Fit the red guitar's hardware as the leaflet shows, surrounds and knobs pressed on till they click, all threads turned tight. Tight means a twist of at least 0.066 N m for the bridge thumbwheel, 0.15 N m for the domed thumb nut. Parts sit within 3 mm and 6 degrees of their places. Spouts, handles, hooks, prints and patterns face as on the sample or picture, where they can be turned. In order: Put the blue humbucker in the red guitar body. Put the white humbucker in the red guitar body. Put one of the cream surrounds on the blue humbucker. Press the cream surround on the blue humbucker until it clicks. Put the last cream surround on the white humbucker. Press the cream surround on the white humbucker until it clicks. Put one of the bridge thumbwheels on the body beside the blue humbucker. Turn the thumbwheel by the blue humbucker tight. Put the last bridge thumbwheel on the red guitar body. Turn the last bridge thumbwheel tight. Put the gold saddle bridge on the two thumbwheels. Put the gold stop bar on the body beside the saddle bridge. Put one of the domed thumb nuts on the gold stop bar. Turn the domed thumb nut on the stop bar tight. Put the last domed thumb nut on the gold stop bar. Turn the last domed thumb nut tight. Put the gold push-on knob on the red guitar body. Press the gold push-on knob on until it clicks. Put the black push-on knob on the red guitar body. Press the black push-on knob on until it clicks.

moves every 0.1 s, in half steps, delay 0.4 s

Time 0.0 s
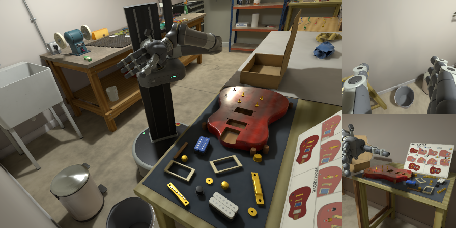C535 R454573433428529437439517578152t500408676i530590678m500590678r470590678e558592550

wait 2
R498500498498500498500
R498500494496500498500
R499500490494502496500
R499502486490502493500e502486496
R497502484489502491500
R495502482487502489500
R496502476485502489500e503480486
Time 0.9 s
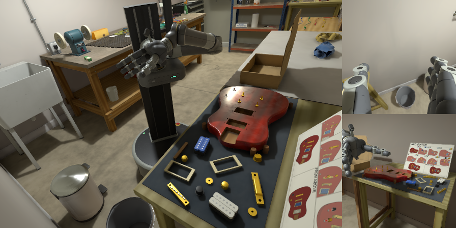C535 R454573431428529437441521578152t500408676i530590678m500590678r470590678e558591549

R496502472481502487500e503472488
R494504471477504482500e503468484
R492504469475504480500e503470482
R490504467473504480500e500466476
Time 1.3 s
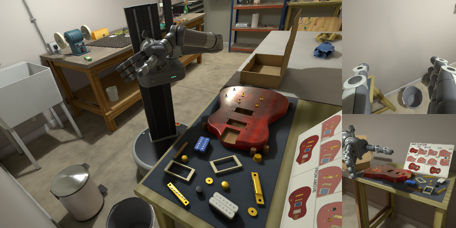C535 R453573427429528435444535575152t500408676i530590678m500590678r470590678e559587546

R489504465472506478500e502462476
R491504463470506476500e500458476
R489504463468508473500e498456472
R485504465464508471500e496456470
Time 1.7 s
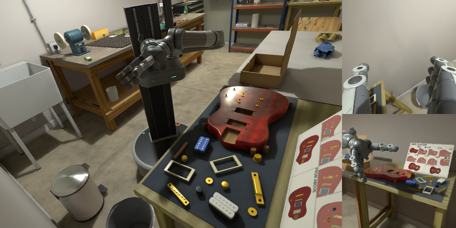C535 R451574419431525433455557568152t500408676i530590678m500590678r470590678e559580542

R485506465462508469500e494454469
R482506467458510467500e492448469
R480506468457512465500e490444469
R478508472455514462500e486444467
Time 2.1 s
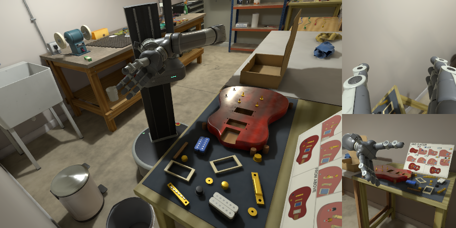C535 R449575412431523431471578555152t500408676i530590678m500590678r470590678e559571535

R476508474453514460500e485444465
R476506478451516460500e481440464
R471508482447520456500e477438464
R471510486445520458500e473442462
